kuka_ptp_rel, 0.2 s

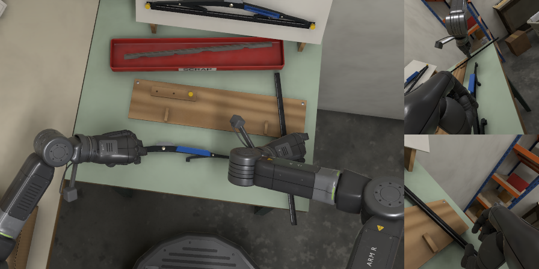R joints 68 27 -103 98 32 -109 146, 464 -201 28, 21 -15 -97, 38 -90 22, 11, tips 17 28 106, 18 65 108, 7 43 74, -10 40 66, -21 39 60. L joints 18 46 -26 103 93 -65 -59, 390 169 68, 5 -29 -96, -17 94 -29, 0, tips 21 -44 80, 17 -48 125, 6 -43 74, -10 -41 66, -23 -38 60. Torso joints 337. Base. Camera 174 -1 1272, 24 1 -97, 7 -100 0

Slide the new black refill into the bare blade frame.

R: PTP_REL {A1 3.46, A2 4.23, A3 -5.35, A4 6.69, A5 -5.44, A6 7.85, A7 -9.12}
R: GRIP(11.3)
L: PTP_REL {A1 0.02, A2 0.03, A3 0.01, A4 0.05, A5 0.01, A6 -0.01, A7 0.06}
